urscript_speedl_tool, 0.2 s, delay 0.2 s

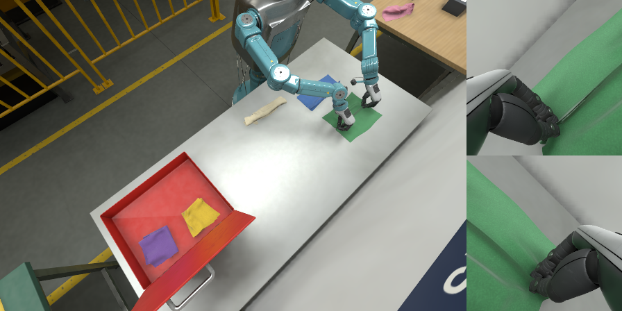R 525 1023 584, 0 100 0, 64 0 -77, 0, tips 15 38 125, 22 50 125, 5 49 125. L 679 1023 712, 0 100 0, -64 0 77, 0, tips 16 -38 125, 22 -49 125, 6 -49 125. Base. Camera 1039, -4 92 39, 100 4 0

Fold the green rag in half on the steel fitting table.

speedl(in_tool([0.000, -0.002, -0.045, -0.02, -0.01, 0.00]), a=5) # right
rq_move(255) # right
set_thumb([0.000, 0.000, 0.000]) # right
set_index([0.000, 0.000, 0.000]) # right
set_middle([0.000, 0.000, 0.000]) # right
speedl(in_tool([0.001, 0.000, -0.049, 0.02, 0.01, 0.00]), a=5) # left
rq_move(255) # left
set_thumb([0.000, 0.000, 0.000]) # left
set_index([0.000, 0.000, 0.000]) # left
set_middle([0.000, 0.000, 0.000]) # left
set_base([0.000, 0.000, 0.00])
